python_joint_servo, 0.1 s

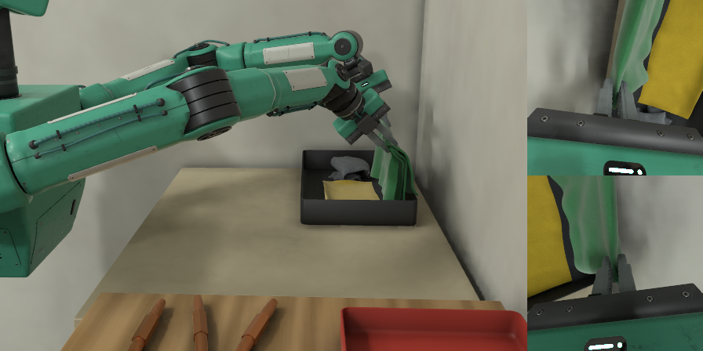R joints 108 -15 -106 46 -96 51 -25, 786 245 970, 67 30 -68, 72 -1 70, 9. L joints 110 46 -102 64 102 -71 -76, 796 411 978, 43 -15 -89, -90 1 -44, 9. Torso joints 455. Base. Camera 580 -1096 1290, -5 96 -28, 100 5 -1
right.servo_j([1.876, -0.268, -1.851, 0.812, -1.680, 0.885, -0.440])
right.gripper.move(0.009)
left.servo_j([1.918, 0.809, -1.782, 1.109, 1.785, -1.233, -1.332])
left.gripper.move(0.009)
torso.move(0.455)
base.move(0.000, 0.000, 0.000)

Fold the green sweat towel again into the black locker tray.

right.servo_j([1.877, -0.267, -1.854, 0.813, -1.684, 0.887, -0.433])
right.gripper.move(0.005)
left.servo_j([1.917, 0.806, -1.782, 1.105, 1.783, -1.232, -1.336])
left.gripper.move(0.004)
